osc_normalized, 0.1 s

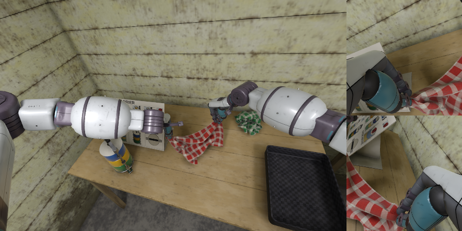R 803 -48 189, 0 1 -100, 63 78 1, 0, tips 22 41 152, 30 58 154, 6 53 151. L 662 182 209, 0 -4 -100, -96 -29 1, 0, tips 23 -48 154, 31 -66 156, 8 -63 155. Base. Camera 176 -51 858, 67 26 -70, 22 -96 -15

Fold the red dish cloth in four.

[-0.041, -0.076, 0.069, 0.002, -0.006, -0.073, 1.00, 0.000, 0.000, 0.000, 0.000, 0.000, 0.000, 0.000, 0.000, 0.000, 0.068, -0.023, 0.064, -0.001, -0.002, -0.112, 1.00, 0.000, 0.000, 0.000, 0.000, 0.000, 0.000, 0.000, 0.000, 0.000, 0.000, 0.000, 0.000]
